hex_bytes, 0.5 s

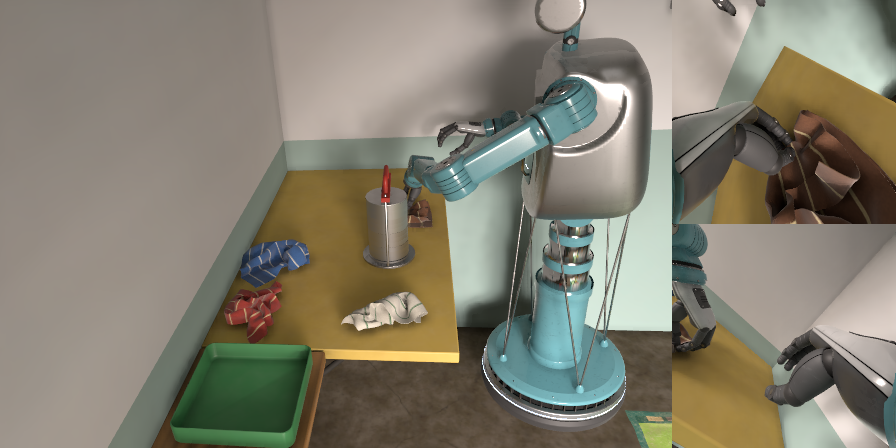R 322 725 1785, -66 74 9, -74 -67 9, 37, tips 15 21 124, 21 73 125, 4 73 125. L 167 851 1623, -26 96 7, -6 5 -100, 0, tips 16 -43 120, 21 -57 124, 4 -59 123. Base. Camera 865, -4 48 87, 100 8 0

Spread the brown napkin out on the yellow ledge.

8008008008008008009BB8008008008008008008008008008038427FE83B7FD7FCFFF80B7D37FD7F682A7F87FF8317FC800800800
